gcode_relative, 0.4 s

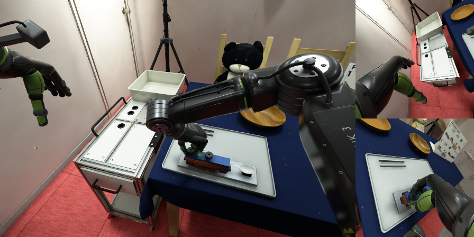R 469 -98 76, 0 0 -100, 33 -95 0, 23, tips 16 28 125, 24 65 125, 6 66 125, -10 42 56, -22 41 51. L 461 243 295, 0 0 -100, -100 0 0, 96, tips 15 12 123, 21 -106 124, 4 -106 125, -13 -107 122, -28 -104 102. Base. Camera 107 -8 517, 77 -9 -63, -12 -99 0

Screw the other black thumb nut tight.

T1 G91 G1 X0.8 Y-0.2 Z1.1 A0.3 B-0.1 C42.6 S32.0
T1 M100 (thumb) -1.0 -2.6 0.1
T1 M100 (index) 0.1 2.7 0.0
T1 M100 (middle) 0.0 2.6 0.0
T1 M100 (ring) 0.1 -2.1 6.4
T1 M100 (little) 0.6 -2.2 5.2
